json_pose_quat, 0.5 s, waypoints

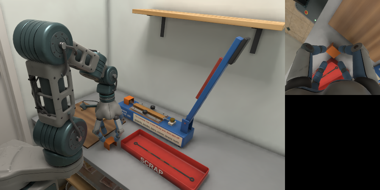R 405 -88 66, -1 -9 -100, 100 -10 0, 56, tips 0 -38 157, 38 0 157, 0 38 157, -38 0 157. Base. Camera -69 -572 587, 74 51 -44, 60 -80 6
{"arm": {"position": [0.405, -0.088, 0.066], "rotation": [0.032, 0.740, 0.671, -0.033], "gripper": 0.056, "thumb": [0.000, -0.038, 0.157], "index": [0.038, 0.000, 0.157], "middle": [0.000, 0.038, 0.157], "ring": [-0.038, 0.000, 0.157]}, "base": [0.000, 0.000, 0.000]}

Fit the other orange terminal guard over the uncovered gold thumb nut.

{"arm": {"position": [0.406, -0.086, 0.035], "rotation": [0.035, 0.740, 0.671, -0.036], "thumb": [0.000, -0.038, 0.158]}}
